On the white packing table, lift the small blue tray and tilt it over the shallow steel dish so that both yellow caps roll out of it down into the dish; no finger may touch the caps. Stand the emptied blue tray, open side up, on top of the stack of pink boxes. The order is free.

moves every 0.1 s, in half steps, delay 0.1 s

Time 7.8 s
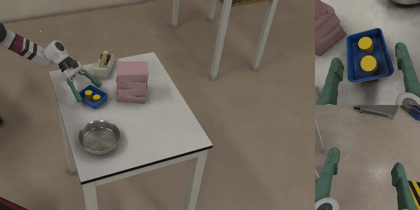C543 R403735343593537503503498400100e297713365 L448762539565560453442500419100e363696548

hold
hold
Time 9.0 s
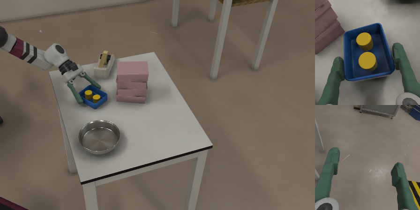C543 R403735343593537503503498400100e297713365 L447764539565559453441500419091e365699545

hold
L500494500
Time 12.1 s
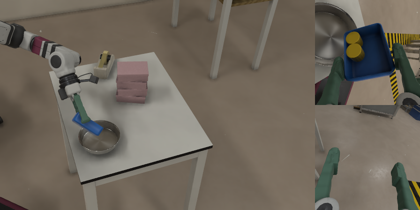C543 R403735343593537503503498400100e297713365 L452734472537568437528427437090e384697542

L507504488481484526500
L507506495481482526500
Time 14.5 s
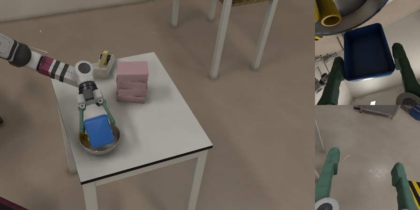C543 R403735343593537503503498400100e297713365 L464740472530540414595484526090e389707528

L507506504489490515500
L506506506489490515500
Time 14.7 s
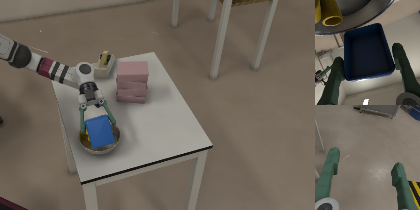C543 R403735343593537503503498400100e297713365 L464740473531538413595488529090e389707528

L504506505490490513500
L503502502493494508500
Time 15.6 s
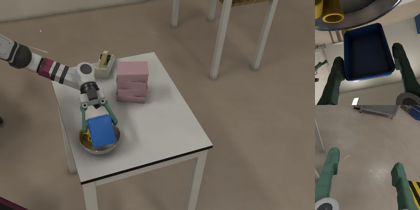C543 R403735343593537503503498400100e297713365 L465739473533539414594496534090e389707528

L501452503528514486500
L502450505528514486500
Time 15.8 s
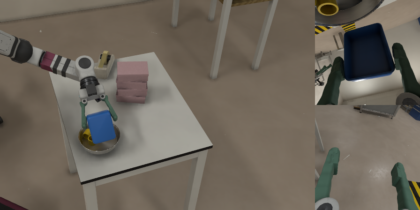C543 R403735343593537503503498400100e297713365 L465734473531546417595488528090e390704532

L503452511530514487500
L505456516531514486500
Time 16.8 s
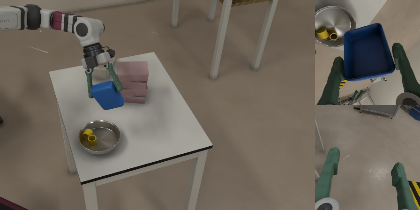C543 R403735343593537503503498400100e297713365 L471712490531580449588456484090e402676547

L517478551531512486500
L516480553531514486500
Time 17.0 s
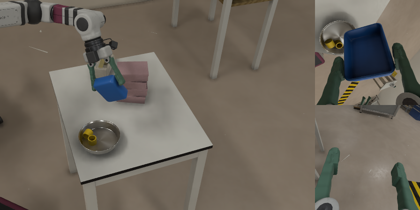C543 R403735343593537503503498400100e297713365 L473710496533584458585453474090e403671548

L517482556531514486500
L517486556531512486500
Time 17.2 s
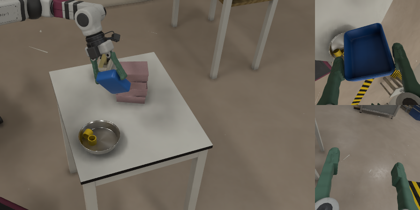C543 R403735343593537503503498400100e297713365 L474708501535586464581453466090e403669549

L516490557531512486500
L518494558531512486500
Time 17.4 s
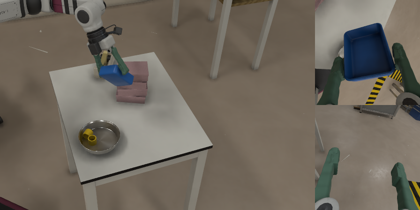C543 R403735343593537503503498400100e297713365 L476707507539588473577453457090e403665550

L519494557531512486500
L518498554531514486500
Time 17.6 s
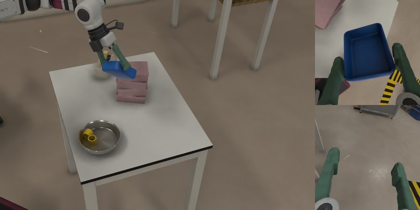C543 R403735343593537503503498400100e297713365 L479706515544588483570455445090e402661551

L518502554531514486500
L516504553531512486500
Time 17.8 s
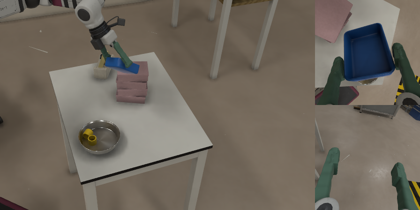C543 R403735343593537503503498400100e297713365 L480706519547588489566457438090e402660552

L514506552531512486500
L514508549531512486500
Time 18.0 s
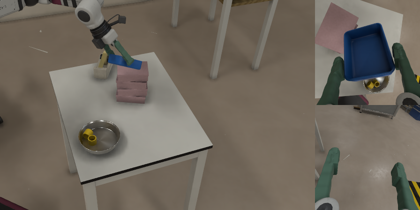C543 R403735343593537503503498400100e297713365 L482707525551586497561462430090e401658553

L513512546531512486500
L513516542531514486500
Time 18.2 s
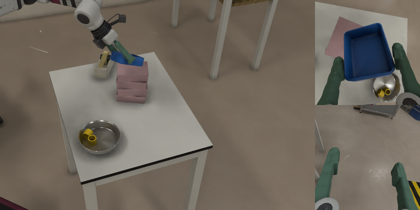C543 R403735343593537503503498400100e297713365 L484708531556583505555467423090e400657553

L513520537531514486500
L511526534531512486500
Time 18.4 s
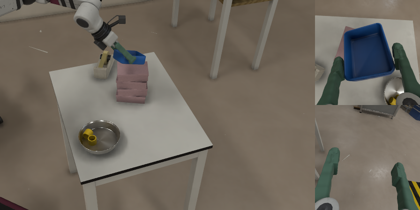C543 R403735343593537503503498400100e297713365 L485710536561579511549474417090e398658554

L508530530529512485500
L506536526529512485500
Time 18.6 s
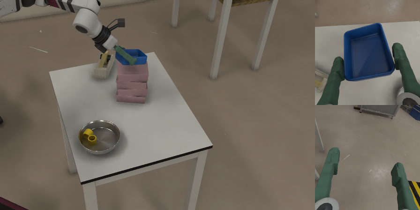C543 R403735343593537503503498400100e297713365 L487713539566573517543482412090e397660554

L504538521531512486500
L502536513526510487500
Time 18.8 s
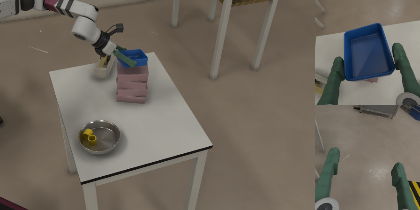C543 R403735343593537503503498400100e297713365 L487717542571567522538490408090e396664554

L501534507519508490500
L501530503512504495500
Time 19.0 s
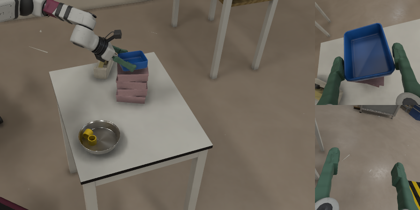C543 R403735343593537503503498400100e297713365 L487722543575560526534498406090e394671553

L500524500
L500514500
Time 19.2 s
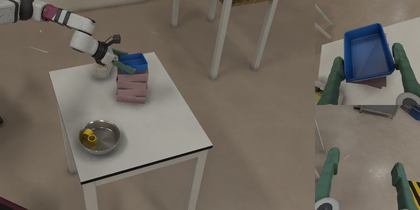C543 R403735343593537503503498400100e297713365 L488725543576559527533500406090e394673553

hold
hold
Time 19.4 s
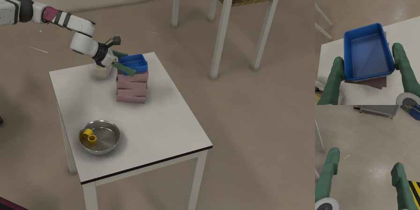C543 R403735343593537503503498400100e297713365 L488726543576559527533500406090e393674552

L500502500
L500502500500500500510
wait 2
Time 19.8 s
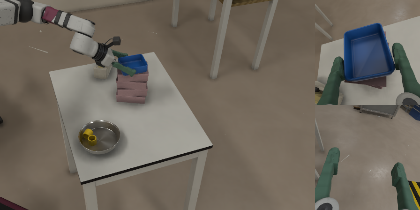C543 R403735343593537503503498400100e297713365 L487726543576559527533500406090e393675552

hold
hold
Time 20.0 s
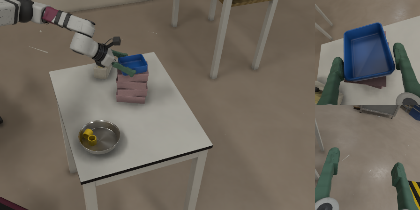C543 R403735343593537503503498400100e297713365 L487726543576559527533500406097e393675552

hold
L498496499
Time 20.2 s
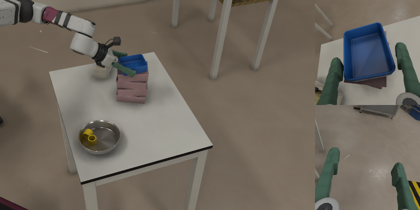C543 R403735343593537503503498400100e297713365 L488726543576559527533500406100e393675552

L489486496
L473476491
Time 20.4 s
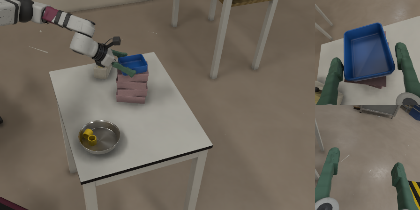C543 R403735343593537503503498400100e297713365 L487725543576559527533500406100e393674552

L455464486
L445452480
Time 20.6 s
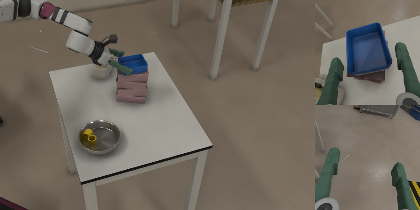C543 R403735343593537503503498400100e297713365 L483722542576559527533500406100e392671554

L435446477
L431446475
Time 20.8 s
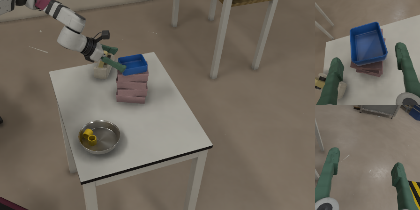C543 R403735343593537503503498400100e297713365 L477716540576559527533500406100e391661557

L437454478
L451464481
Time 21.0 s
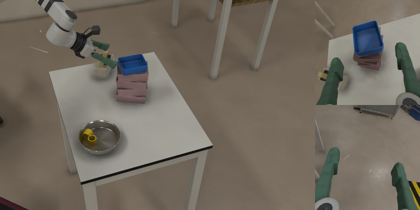C543 R403735343593537503503498400100e297713365 L467709537577559526533500406100e393638556

L472482489
hold
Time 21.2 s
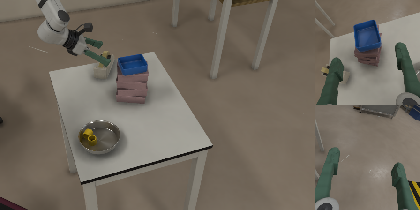C543 R403735343593537503503498400100e297713365 L464707535576559526533500405100e395632553

hold
hold
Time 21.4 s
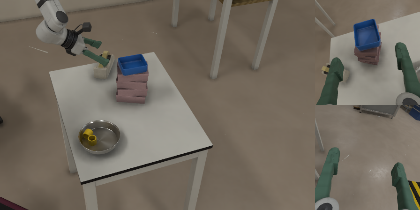C543 R403735343593537503503498400100e297713365 L464707535576559527533500406100e396630552

hold
hold
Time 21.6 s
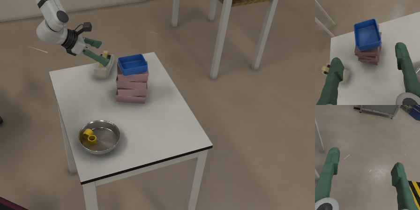C543 R403735343593537503503498400100e297713365 L464707535576559527533500406100e396630552

hold
hold
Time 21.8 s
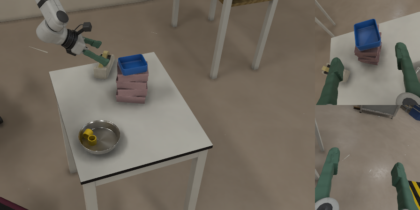C543 R403735343593537503503498400100e297713365 L464707535576559527533500406100e396630552

hold
hold
hold
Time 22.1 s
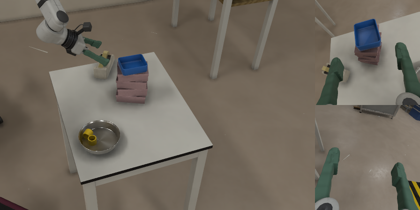C543 R403735343593537503503498400100e297713365 L464707535576559527533500406100e396630552

hold
hold
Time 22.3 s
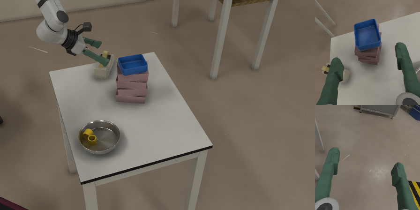C543 R403735343593537503503498400100e297713365 L464707535576559527533500406100e396630552

hold
hold
